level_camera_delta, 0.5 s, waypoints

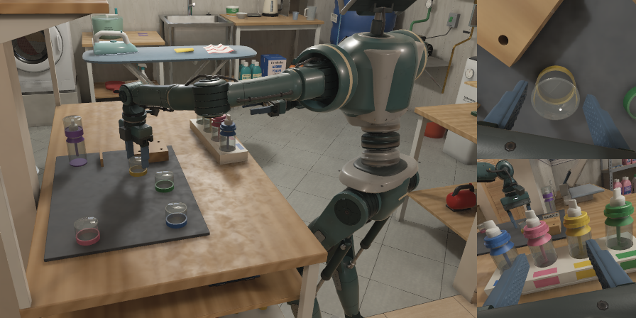R 58 514 1476, -93 8 -36, -36 1 93, 70. L -287 585 1172, 0 100 1, 71 1 -71, 68. Base. Camera 639, 2 44 90, 100 -3 0

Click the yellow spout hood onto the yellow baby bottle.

R500500500500500500500 L499515500500500500500 B500500500
